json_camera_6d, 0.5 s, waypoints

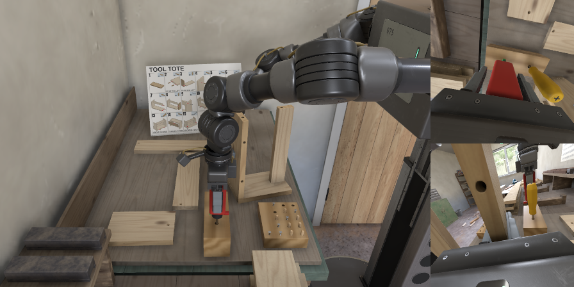R 69 30 1062, 27 49 -83, -96 13 -24, 18. L 6 143 872, 0 86 51, 3 -51 86, 64. Base. Camera 741, 1 -86 -51
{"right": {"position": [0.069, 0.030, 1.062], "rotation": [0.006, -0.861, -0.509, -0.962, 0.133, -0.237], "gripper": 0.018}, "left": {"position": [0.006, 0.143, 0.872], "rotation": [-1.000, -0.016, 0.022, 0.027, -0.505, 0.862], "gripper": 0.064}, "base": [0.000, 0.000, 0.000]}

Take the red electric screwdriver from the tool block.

{"right": {"position": [0.069, 0.030, 1.062], "rotation": [0.003, -0.860, -0.510, -0.962, 0.136, -0.235], "gripper": 0.000}, "left": {"position": [0.006, 0.145, 0.873], "rotation": [-1.000, -0.019, 0.020, 0.027, -0.506, 0.862], "gripper": 0.064}, "base": [0.000, 0.000, 0.000]}
